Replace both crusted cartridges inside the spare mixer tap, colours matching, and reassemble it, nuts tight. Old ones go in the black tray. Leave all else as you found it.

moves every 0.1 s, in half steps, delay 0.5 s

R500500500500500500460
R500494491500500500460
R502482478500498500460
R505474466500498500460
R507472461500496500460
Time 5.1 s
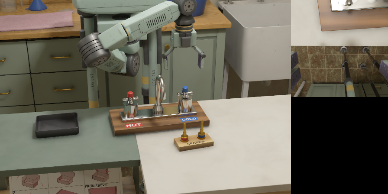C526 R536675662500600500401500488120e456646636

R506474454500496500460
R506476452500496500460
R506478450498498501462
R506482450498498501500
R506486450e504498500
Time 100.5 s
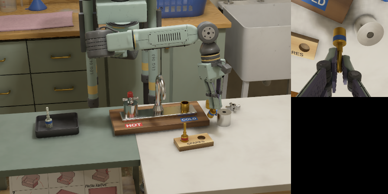C526 R561686609516596476583500556007e462639629

R520506478469512484500
R517512485476510488500
R508524494487504493500
R501528497
R500524500500500500500
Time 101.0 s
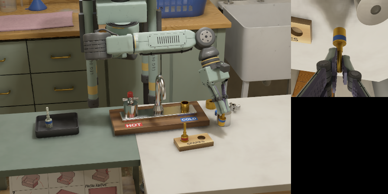C526 R567688603526582449589500546007e460640629

R500514500
hold
hold
hold
R498502501
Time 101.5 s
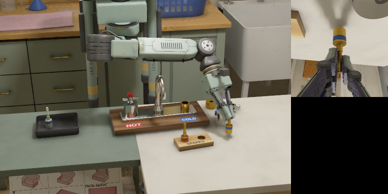C526 R570693600529570434591500540007e463641628

R498506501
R500508500
hold
R500502500
R500502500
R500504500
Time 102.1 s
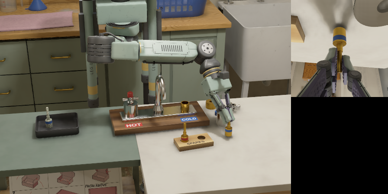C526 R570695600529570435592500540007e463642628

R500504500
R500504500
R500500500
hold
hold
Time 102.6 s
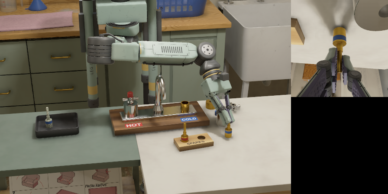C526 R570696600529570435592500540007e463643627

hold
hold
hold
R500500500500500500531
hold
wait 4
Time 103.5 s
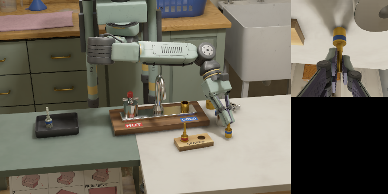C526 R570696600529570435592500540008e463643627

hold
hold
R500500500506498503500
R501498497518494509500
R501496497528490515500
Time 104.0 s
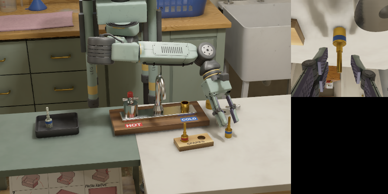C526 R570696600529570435592500540038e463643627

R501496497533488517500
R502496499533488517500
R502496499532490517500
R502494499532490517500
R502496499530488518500
R499496498531488520500
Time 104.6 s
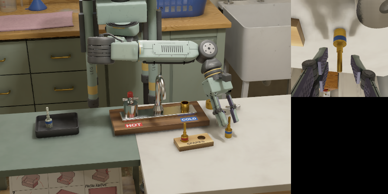C526 R570696599527579444590501544038e463643627

R500494500531488520500
R501494497529490521500
R501496497527490522500
R500496500524490519500
hold
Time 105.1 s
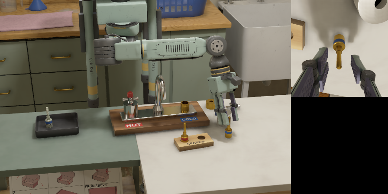C526 R570695599518594472585500553038e470644626

hold
hold
R500500500500500500500
hold
hold
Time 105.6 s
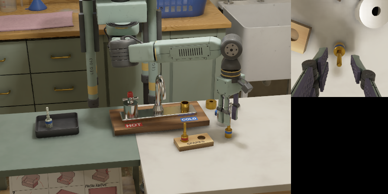C526 R570693599501600499579500561038e484645626

R502514499
R502528499
R502538499
R499540498
R500534500
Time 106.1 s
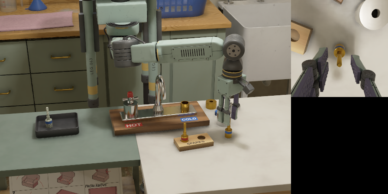C526 R570693599500600500579500562038e485645626

R500522500
R500510500
hold
hold
R500500500
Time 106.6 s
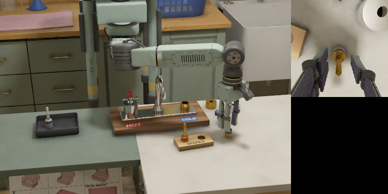C526 R570700599500600500579500562038e484649625

R500500500500500500473
hold
hold
hold
hold
hold
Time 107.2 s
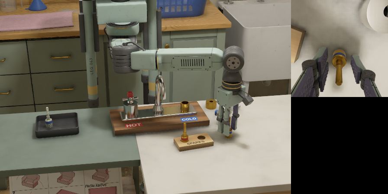C526 R570703599500600500579500562038e484650624

hold
hold
R500498500
R500484500
R500464500
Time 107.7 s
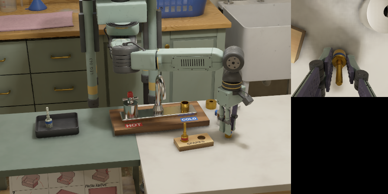C526 R570703599500600500579500562023e484650625

R500438500
R498420501
R498422501500494500500
R499436503500488500500
R495454507500478500500
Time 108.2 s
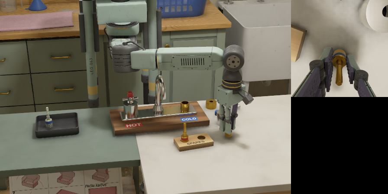C526 R570700599500600500579500562022e484648625

R487462514500468500500
R479474520501462502500
R476480524501462502500
R473486525500462500500
R472492528500464500500
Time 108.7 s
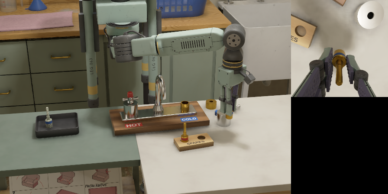C526 R570682599500600500573500568022e486640627

R470496529500462500500
R470498529501462502500
R470498529501462502500
R470500529503464501500
R471500531502464499500
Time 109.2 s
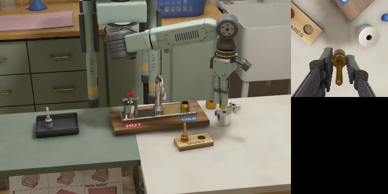C526 R564678605500600500549500587022e480639628

R472500528500464500500
R472500528501464502500
R472500528501462502500e471500504
R470500529501462502500e466490509
R470498529500462500500e466492509
